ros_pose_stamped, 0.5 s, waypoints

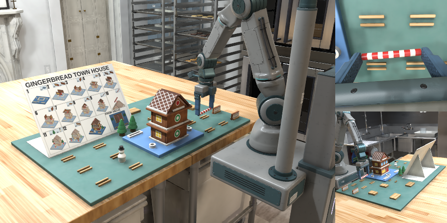R 405 -33 991, 1 0 -100, 9 -100 0, 100. Base. Camera -483 1089 1547, 66 -66 -37, -71 -71 0
pose: {position: {x: 0.4047, y: -0.0331, z: 0.9914}, orientation: {x: 0.999, y: 0.047, z: 0.003, w: 0.001}}
gripper: {position: 0.0995}
base: {forward: 0.0000, left: 0.0000, turn_left: 0.000}

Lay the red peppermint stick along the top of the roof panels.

pose: {position: {x: 0.4026, y: 0.0820, z: 1.1354}, orientation: {x: 0.914, y: 0.407, z: 0.001, w: 0.002}}
gripper: {position: 0.0976}
base: {forward: 0.0001, left: 0.0000, turn_left: 0.000}
